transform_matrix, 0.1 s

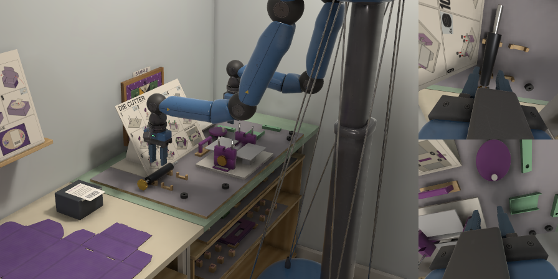R 449 -157 124, 0 0 -100, 0 -100 0, 38. L 518 300 95, 0 0 -100, -100 0 0, 38. Base. Camera -625 1845 1001, 47 -79 -39, -86 -52 1
right matrix: 1.000 -0.002 0.004 0.449 -0.002 -1.000 0.000 -0.157 0.004 0.000 -1.000 0.124; gripper: 0.038
left matrix: 0.003 -1.000 0.005 0.518 -1.000 -0.003 0.001 0.300 -0.001 -0.005 -1.000 0.095; gripper: 0.038
base: 0.000 0.000 0.000

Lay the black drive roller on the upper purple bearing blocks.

left matrix: 0.003 -1.000 0.004 0.517 -1.000 -0.003 0.000 0.301 0.000 -0.004 -1.000 0.070
